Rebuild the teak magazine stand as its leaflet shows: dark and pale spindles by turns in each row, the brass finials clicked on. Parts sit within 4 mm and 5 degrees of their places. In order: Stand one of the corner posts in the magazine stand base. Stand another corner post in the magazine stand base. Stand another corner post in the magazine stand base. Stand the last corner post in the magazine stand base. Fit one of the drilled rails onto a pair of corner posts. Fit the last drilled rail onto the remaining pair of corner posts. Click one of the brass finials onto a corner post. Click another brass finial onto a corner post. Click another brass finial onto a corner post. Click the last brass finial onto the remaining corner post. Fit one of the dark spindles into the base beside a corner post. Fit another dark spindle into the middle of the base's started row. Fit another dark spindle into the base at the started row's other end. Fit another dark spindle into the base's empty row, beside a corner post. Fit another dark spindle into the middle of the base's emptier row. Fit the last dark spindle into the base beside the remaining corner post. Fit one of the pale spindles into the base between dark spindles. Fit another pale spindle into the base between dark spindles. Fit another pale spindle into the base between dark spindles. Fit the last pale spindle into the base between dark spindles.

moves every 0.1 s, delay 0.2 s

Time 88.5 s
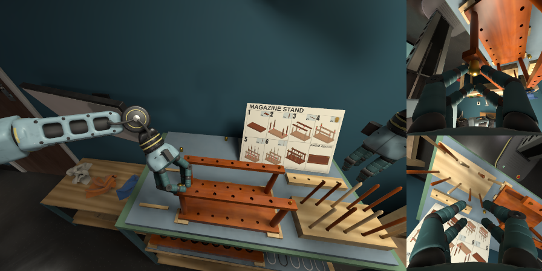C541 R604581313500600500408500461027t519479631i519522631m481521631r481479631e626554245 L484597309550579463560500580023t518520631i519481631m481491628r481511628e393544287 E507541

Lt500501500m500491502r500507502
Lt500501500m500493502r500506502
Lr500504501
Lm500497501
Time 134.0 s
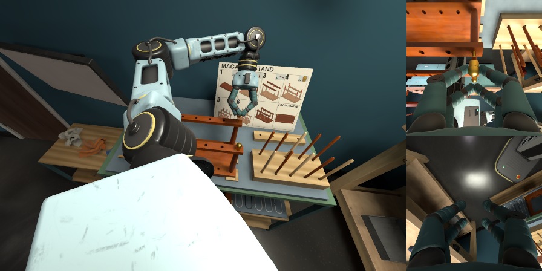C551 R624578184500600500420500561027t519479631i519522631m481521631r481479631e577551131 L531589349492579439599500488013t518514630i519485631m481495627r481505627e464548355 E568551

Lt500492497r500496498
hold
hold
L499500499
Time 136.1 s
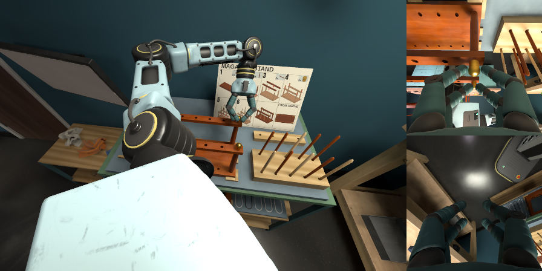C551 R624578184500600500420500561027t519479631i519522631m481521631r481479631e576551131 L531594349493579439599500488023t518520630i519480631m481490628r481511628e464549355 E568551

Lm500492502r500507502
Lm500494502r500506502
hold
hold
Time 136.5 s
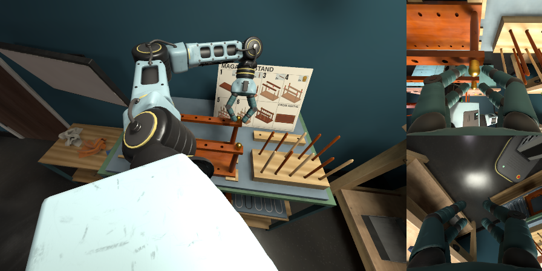C551 R624578184500600500420500561027t519479631i519522631m481521631r481479631e576551131 L531594349493579439599500488024t518520631i519480631m481482630r481518630e464549355 E568551

L499496500
L499493500t500496500i500505500m500504500r500495500
L499489500
L498488499i500505500m500505500r500495500
L499488499t500496500i500505500m500504500r500495500
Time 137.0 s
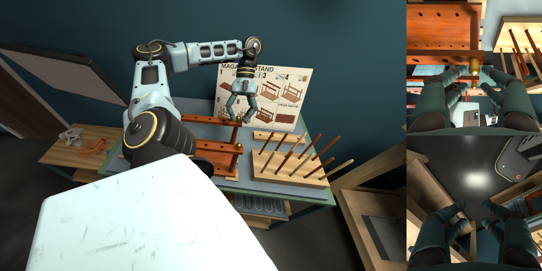C551 R624578184500600500420500561027t519479631i519522631m481521631r481479631e576551131 L531593349493579439599500488021t518518631i519481631m481482631r481518631e464549355 E568551

L499490499i500505500m500504500r500495500
L499493499t500496500i500505500m500504500r500495500
L499496499t500496500i500505500m500504500r500495500
L499499499i500505500m500504500r500495500
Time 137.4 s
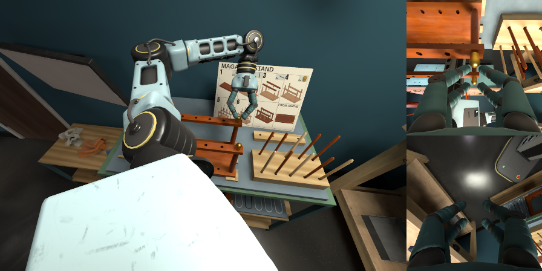C551 R624578184500600500420500561027t519479631i519522631m481521631r481479631e577551131 L531589349493579439599500488011t518514631i519487631m481486631r481512631e464549355 E568551

L499502500t500496500i500505500m500504500r500495500
L499505500t500496500i500505500m500504500r500495500
L499507500i500504500m500504500
L499508499t500496500m500499500
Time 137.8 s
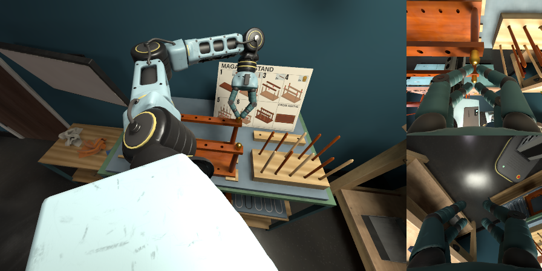C551 R624578184500600500420500561027t519479631i519522631m481521631r481479631e577551131 L531589349493579439599500488001t518510631i519492631m481491631r481507631e464549355 E568551

L499509499t500496498i500508496m500508497r500492496
L499511500i500509496m500508496r500491496
L499511501r500492496
L499511501t501495498
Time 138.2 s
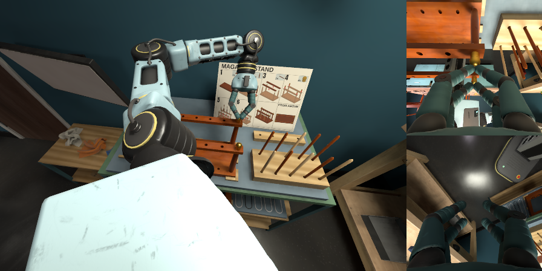C551 R625578184500600501420500561027t519479631i519522631m481521631r481479631e577551132 L532590350493579440599500488000t518508631i519493631m481492631r481505631e464549356 E568551

hold
hold
R500497503 L499509501
R500491503e500492500 L499503501e500492500
R500482503e500482500 L499493501e500483500
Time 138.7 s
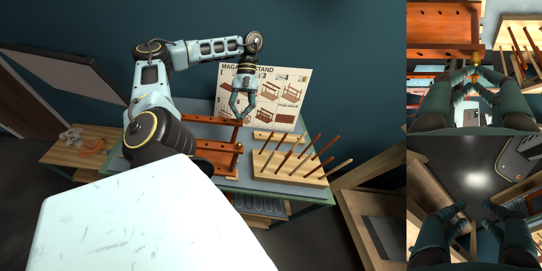C551 R625578185500600501420500561027t519479631i519522631m481521631r481479631e577552133 L532591350493580440599499488000t518509630i519494630m481492631r481504631e465549356 E568551

R500473502e500474500 L499482500e500474500
R498467500e501470501 L498470499e500471500
R497464498e501470501 L498464498i500508496m500508496r500491495e500470500
R498501498e498492498 L498500498t500495498i500509496m500510496r500490495e501491500
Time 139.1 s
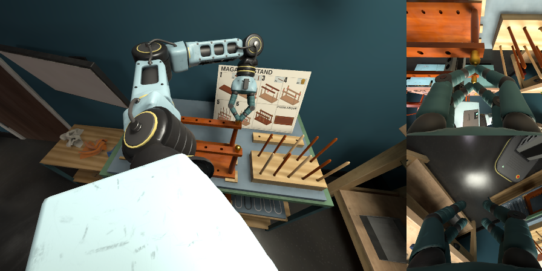C551 R624578184500600500420500561027t519479631i519522631m481521631r481479631e576550131 L531593349493579439599500488000t519508630i519496630m481492631r481504631e463548354 E568551

Re500511500 Lt500494497i500510495m500511495r500489494e502509500
Lt500493497i500511494m500512494r500488494
Lt500492497i500512494m500514494r500487493
R499498499 Lt500492496i500514493m500515493r500486492
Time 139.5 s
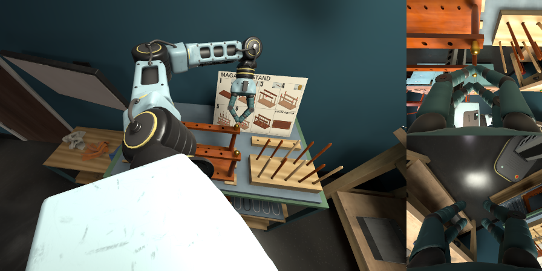C551 R625579184500600500420500561027t519479631i519522631m481521631r481479631e577553131 L531594349493579439599500488000t519508630i519496630m481493631r481504631e464550355 E568551

Li500513493m500514493
R498496498 L498496498t500499499i500503498m500504498r500496498
R499489499e502491501 L499489499t500501500i500501499m500502499r500498499e501490500
R500480500e502482502 L500480499e502481500
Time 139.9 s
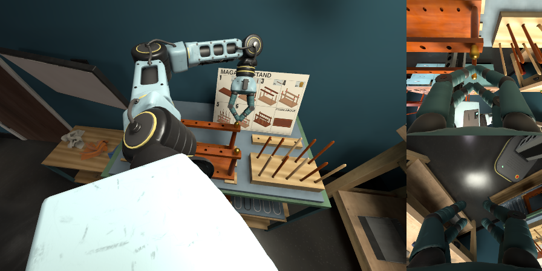C551 R624578184500600501420500561027t519479631i519522631m481521631r481479631e577551131 L531593349493579439599500488000t519507630i519496630m481493630r481504630e463549355 E568551

R499473500e501474501 L500473500m500502498r500498498e501474500
R499472499e501474501 L499472499e501473500
R498476499e500475500 L498475499t500499501i500499501m500502500r500501500e501474500
R499485499e500483500 L499484499m500501501r500501501e501482500
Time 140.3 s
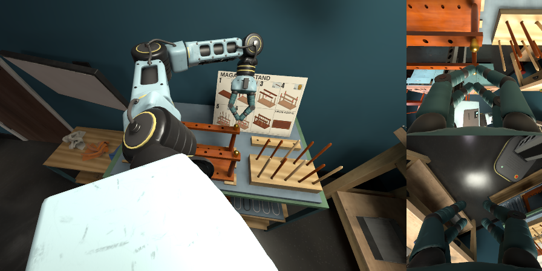C551 R624577184500600500420500561027t519479631i519522631m481521631r481479631e577550131 L531592349493579439599500488000t519509630i519495630m481492630r481505630e463548355 E568551

Lt500498501
Lt500496500i500501500m500502500
Lt500494497i500510495m500509495r500490495
Lt500484490i500526484m500525484r500475484
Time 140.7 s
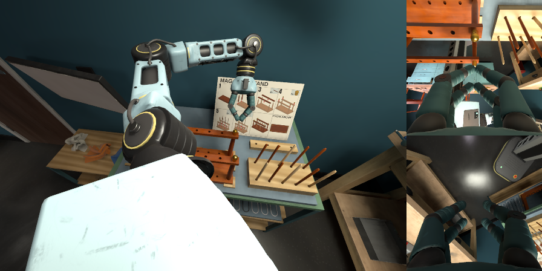C551 R624578184500600500420500561027t519479631i519522631m481521631r481479631e577551131 L531593349493579439599500488000t519508631i519494631m481492631r481507631e464549355 E568551

Lt500484491i500526484r500475484
Lt500491496i500516492m500514493r500485492
Lt500499500i500505498m500503499r500496498 B499501505
Lt500501500i500503499m500501500r500498499 B496502517
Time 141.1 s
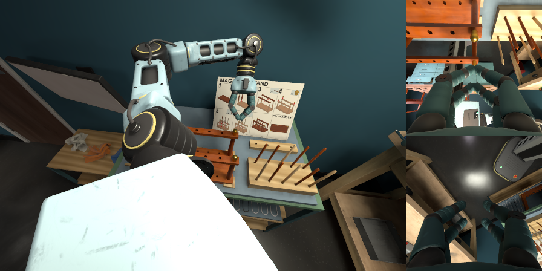C551 R624577184500600500420500561027t519479631i519522631m481521631r481479631e577551131 L531592349493579439599500488000t519506630i519496630m481495630r481505630e464549355 E568551

Li500503499m500501499r500498499 B493503533
Li500503498 B490504548
B487505560
B485506569
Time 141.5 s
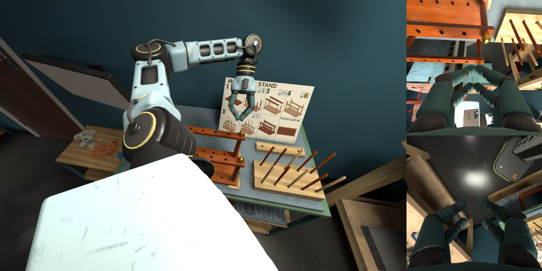C551 R624578184500600501420500561027t519479631i519522631m481521631r481479631e576551131 L531592349493579439599500488000t519509630i519495631m481493630r481506630e463549355 E568551

B483507574
Lt500498499 B483507576
B484506573
B486505567
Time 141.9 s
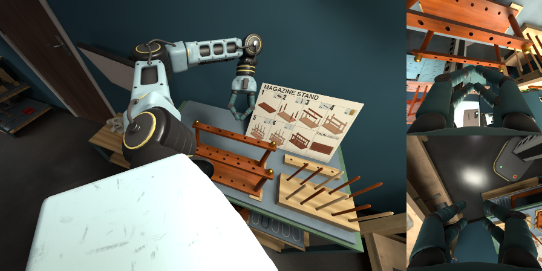C551 R624577184500600500420500561027t519479631i519522631m481521631r481479631e576551131 L531593349493579439599500488000t519508630i519495630m481493630r481506630e463549354 E568551

L500499498 B487505558
B490504546
Lm500503499 B493503530
B497502514
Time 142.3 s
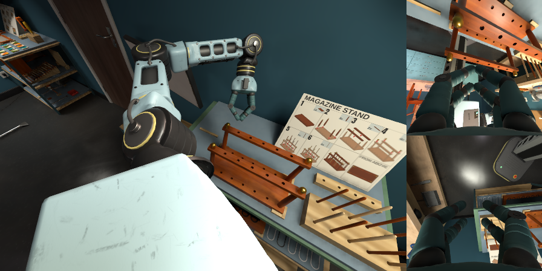C551 R625577184500600500420500561027t519479631i519522631m481521631r481479631e577551131 L531593349493579439599500488000t519508630i519495630m481493630r481506630e464549355 E568551

B500502510
B501504519
B500508535
B499511549
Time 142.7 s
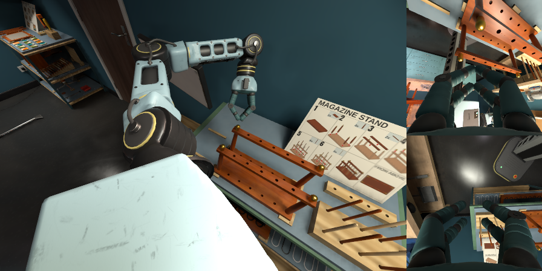C551 R625578184500600501420500561027t519479631i519522631m481521631r481479631e577551132 L531592349493579439599500488000t519508630i519495630m481493630r481506630e464549355 E568551

B499514561
B499516570
B499517575
B499517576
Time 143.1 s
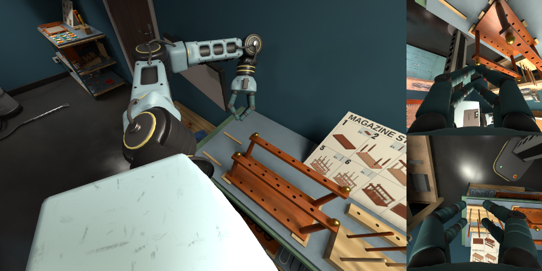C551 R624577184500600501420500561027t519479631i519522631m481521631r481479631e574551128 L531592349493579439599500488000t519508630i519495630m481493630r481506630e467549355 E568551

B499517574
B500515568
Lr500497499 B500513558
B500510546
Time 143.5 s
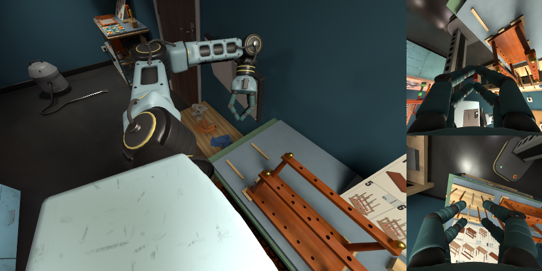C551 R624577184500600500420500561027t519479631i519522631m481521631r481479631e577551131 L531593349493579439599500488000t519508630i519495630m481493630r481506630e463549354 E568551

B499508531
B500504516
Lm500504499
Lr500496499
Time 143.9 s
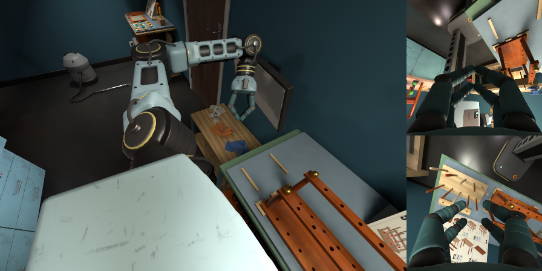C551 R624577184500600500420500561027t519479631i519522631m481521631r481479631e577551131 L531593349493579439599500488000t519508630i519495630m481493630r481506630e464549354 E568551

hold
hold
Lr500496498
hold
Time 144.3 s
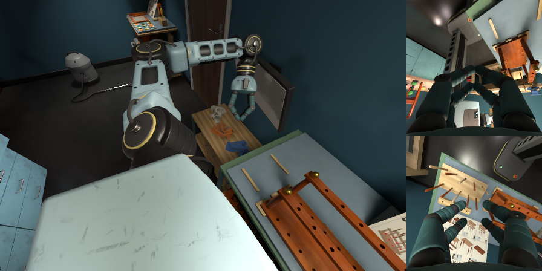C551 R624577184500600501420500561027t519479631i519522631m481521631r481479631e576551132 L531592349493579439599500488000t519508630i519495630m481493630r481506631e463549355 E568551

hold
hold
hold
E490501
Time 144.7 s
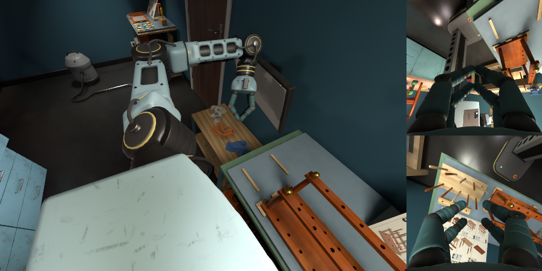C551 R624577184500600500420500561027t519479631i519522631m481521631r481479631e577551131 L531592349493579439599500488000t519508630i519495630m481493631r481506631e464549355 E568551

E468502
E436504
E404506
E375508
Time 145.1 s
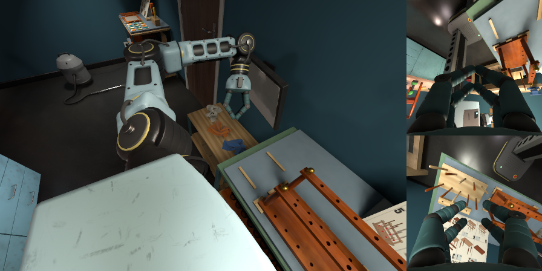C551 R629577197500600500415500552027t519479631i519522631m481521631r481479631e586551139 L519592352499579439600500498000t519508630i519495630m481493631r481506631e452549350 E562552

E353509
E339510
E335511
Lm500503499 E341510
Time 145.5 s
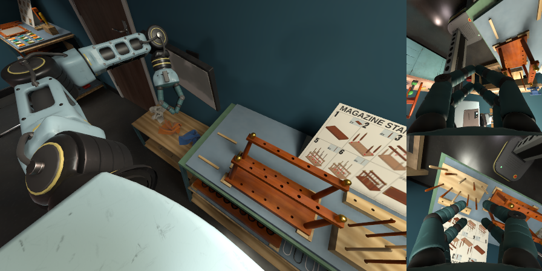C553 R631577259500600500400500508027t519479631i519522631m481521631r481479631e620551189 L463592347527579445590500544000t519508630i519495630m481493631r481506631e403548315 E535553

E357509
E381508
Lm500503498r500497498 E412506
E447504
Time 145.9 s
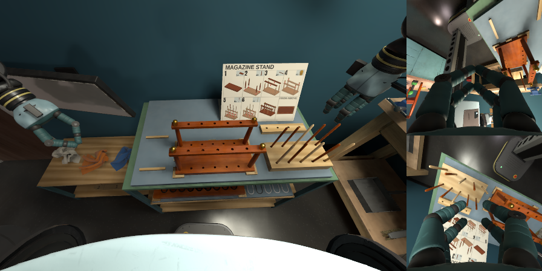C556 R582576338500600500419500441027t519479631i519522631m481521631r481479631e620550278 L398591296556579476540500592000t519508630i519495630m481493631r481506631e373548233 E494556

hold
hold
Lm500503499r500497499
hold
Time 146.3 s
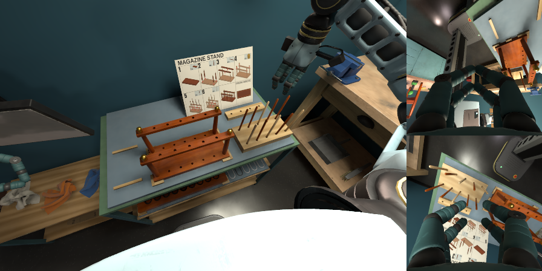C556 R563576351500600500431500428027t519479631i519522631m481521631r481479631e610550298 L388591277560579486523500597000t519508630i519495630m481493630r481506630e375547210 E484557

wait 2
R501491499
R500484499t500504501i500495500m500496500r500504500
R497484502501502501500
R493491506501504501500t500502500i500496499m500496499r500505499
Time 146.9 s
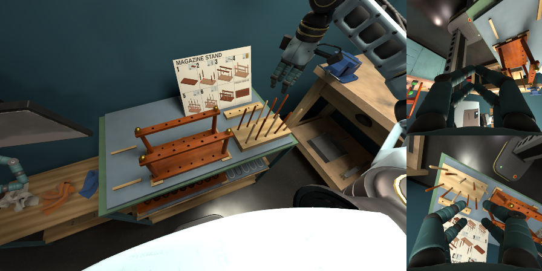C556 R562573352499600500432500427026t519479631i519521631m481521631r481479631e609549300 L388591276560579487522500598000t519508630i519495630m481493630r481506630e376547209 E484557

R488504511502510503500t500509496i500485495m500485495r500516494 Li500504499
R486514514504516504500t500501500i500499500m500499500r500501500
R485519515506520505500
R486520514507522505500 Lr500496499
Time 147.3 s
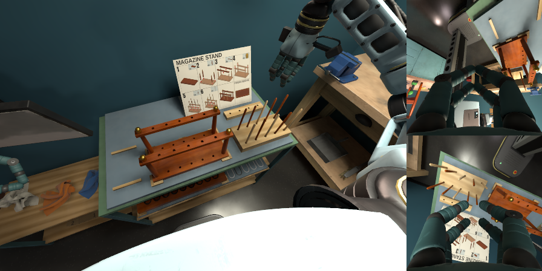C556 R559572355498600502427499432011t519486630i519513629m481512629r481488629e607549302 L388591276560579487522500598000t519508630i519495630m481493630r481506630e376547209 E484557

R488518513507522505500
R489519511507522505500t500499500
R489519511508522505500
R489522510508522504500
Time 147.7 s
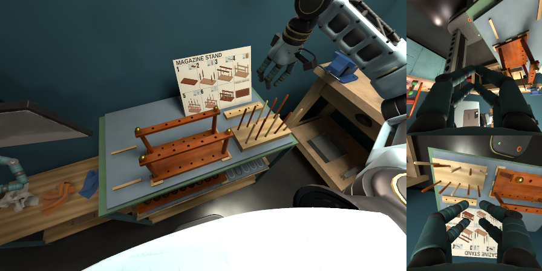C556 R553580361493599511410499456017t519483631i519517631m481516631r481484631e607552302 L388591276560579487522500598000t519508630i519495631m481493630r481506631e376547209 E484557

R489525510508522504500
R489530510508521503500
R488540510506516503500
R487551510504509502500
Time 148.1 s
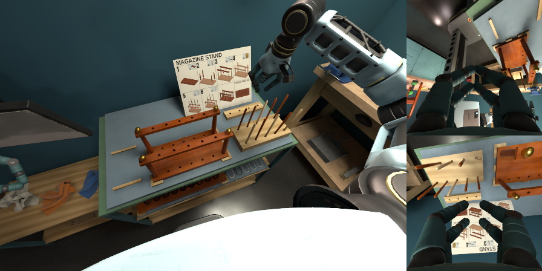C556 R549588365493597522402498481018t519483631i519517631m481516631r481483631e607554302 L388591276560579487522500598000t519508630i519495631m481493630r481506631e376547209 E484557

R489558508502504501500
R493557505
R497546502e498509500
R500532499
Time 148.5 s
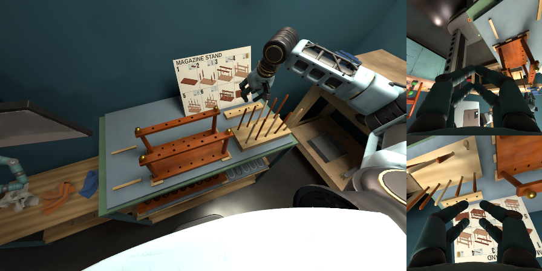C556 R545604368494597525401497489018t519483631i519517631m481516631r481483631e605559303 L388591276560579487522500598000t519508630i519495631m481493630r481506631e376547209 E484557

R501518498
R501510498
hold
hold
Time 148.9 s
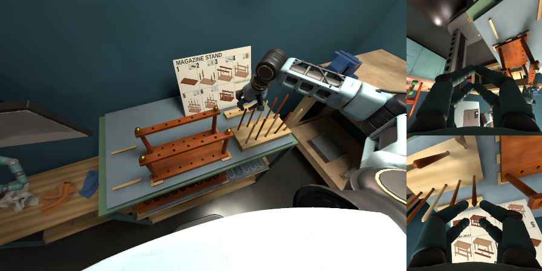C556 R545616368494596526401497489018t519483631i519517631m481516631r481483631e605561302 L388591276560579487522500598000t519508630i519495631m481493630r481506631e376547209 E484557

Li500503498
R501500499
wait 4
R502500500
hold
hold
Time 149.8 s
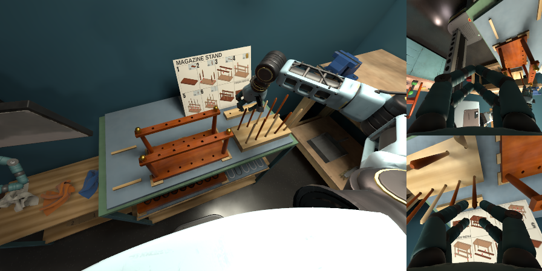C556 R545616368494596526401497489018t519483631i519517631m481516631r481483631e605561302 L388591276560579487522500598000t519508630i519495630m481493630r481506631e376547209 E484557

hold
R500499498
R499499498t500505500i500496500m500495500r500505500
hold
Rt500505500i500496500r500505500
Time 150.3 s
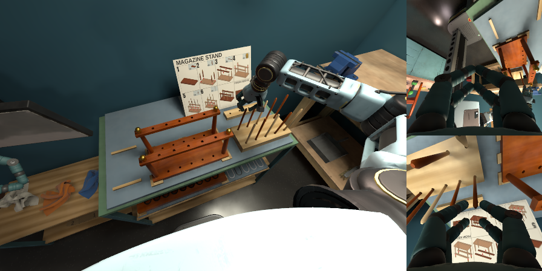C556 R545616368494596526401497489017t519483631i519517631m481516631r481483631e605561302 L388591276560579487522500598000t519508630i519495630m481493630r481506631e376547209 E484557

Rt500506500i500496500m500495500r500505500
Rt500505500i500496500m500495500r500505500
Rt500506500i500496500r500505500
Rt500500499i500501500m500495500r500505500
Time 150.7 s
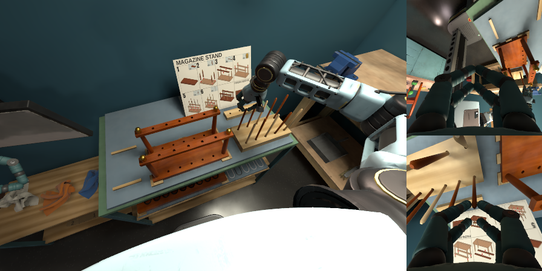C556 R545616368494596526401497489007t519489631i519512631m481511631r481489631e605561302 L388591276560579487522500598000t519508630i519495630m481493630r481506631e376547209 E484557

Rt500502499i500498499m500499500r500501499
Rt500505498i500492497m500495498r500505498
Rt500508497i500487495m500491495r500509495
hold
